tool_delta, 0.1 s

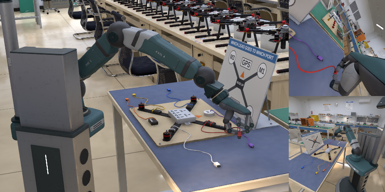R 294 637 1504, -1 96 -28, 99 -3 -15, 3, tips 18 33 107, 19 57 108, 6 45 62. Base. Camera 705, -2 30 95, 100 6 0

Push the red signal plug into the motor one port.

R508493492505518522497t500502498i500494497m500500500 B500500500
